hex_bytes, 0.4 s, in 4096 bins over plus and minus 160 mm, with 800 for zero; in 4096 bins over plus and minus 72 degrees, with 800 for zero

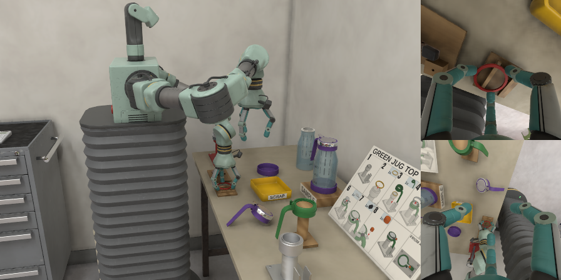R 133 367 1146, 0 100 0, -99 0 11, 78, tips 0 -47 146, 41 24 146, -40 24 146. L 53 682 1411, 0 100 0, 94 0 -34, 58, tips 0 37 147, 32 -18 146, -33 -19 146. Base. Camera 707, 0 32 95, 100 1 0

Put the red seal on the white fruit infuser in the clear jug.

8008008008008008007308008008008008008008008008007FF7FF78E8018007F9B13800800800800800800800800800800800800
